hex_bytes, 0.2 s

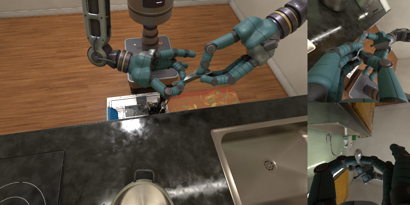R 143 497 353, 96 23 -18, 17 6 98, 9, tips 0 -23 207, 37 124 232, 0 15 210, -37 124 232. L 201 432 342, -74 62 -27, -64 -54 54, 0, tips 0 13 230, 37 -2 230, 0 -15 235, -37 0 229. Camera 1499, 2 89 45, 100 -3 0

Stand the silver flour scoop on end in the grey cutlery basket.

800800800800800800FFF8007798448008008008008DB87E800800800800800800800800800FFF800800800800800800800800800800800800
